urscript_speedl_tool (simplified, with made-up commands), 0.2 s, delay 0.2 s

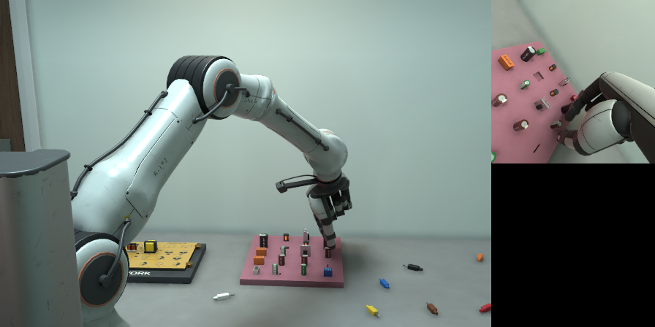R 202 520 1403, 26 96 4, -7 -2 100, 6, tips 29 44 178, 29 86 178, 8 57 91, -14 54 83, -30 53 77. Base. Camera 593, -1 23 97, 100 3 0

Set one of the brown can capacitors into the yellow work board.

speedl(in_tool([0.000, 0.000, 0.000, 0.00, 0.00, 0.00]), a=5)
rq_move(244)
set_thumb([0.000, 0.000, 0.000])
set_index([0.000, 0.000, 0.000])
set_middle([0.000, 0.000, 0.000])
set_ring([0.000, 0.000, 0.000])
set_little([0.000, 0.000, 0.000])
set_base([0.000, 0.000, 0.00])
